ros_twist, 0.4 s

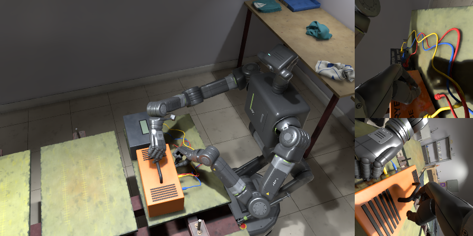R 617 78 172, 51 17 -84, -29 96 1, 17, tips 15 24 124, 14 69 126, 6 43 74, -10 40 66, -21 39 59. L 501 60 58, 68 3 -73, -5 100 0, 0, tips 16 -34 124, 17 -52 125, 6 -43 74, -10 -40 66, -21 -39 60. Base. Camera 712 876 1286, -17 -66 -73, -97 25 1

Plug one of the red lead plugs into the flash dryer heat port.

right_twist: {linear: {x: 0.000, y: 0.000, z: 0.000}, angular: {x: 0.00, y: 0.00, z: 0.00}}
right_gripper: {position: 0.017}
right_thumb: {thumb_x: 0.000, thumb_y: 0.000, thumb_z: 0.000}
right_index: {index_x: 0.000, index_y: 0.000, index_z: 0.000}
right_middle: {middle_x: 0.000, middle_y: 0.000, middle_z: 0.000}
right_ring: {ring_x: 0.000, ring_y: 0.000, ring_z: 0.000}
right_little: {little_x: 0.000, little_y: 0.000, little_z: 0.000}
left_twist: {linear: {x: 0.000, y: 0.000, z: 0.000}, angular: {x: 0.00, y: 0.00, z: 0.00}}
left_gripper: {position: 0.000}
left_thumb: {thumb_x: -0.001, thumb_y: -0.013, thumb_z: 0.000}
left_index: {index_x: 0.000, index_y: 0.000, index_z: 0.000}
left_middle: {middle_x: 0.000, middle_y: 0.000, middle_z: 0.000}
left_ring: {ring_x: 0.000, ring_y: 0.000, ring_z: 0.000}
left_little: {little_x: 0.000, little_y: 0.000, little_z: 0.000}
cmd_vel: {linear: {x: 0.000, y: 0.000}, angular: {z: 0.000}}
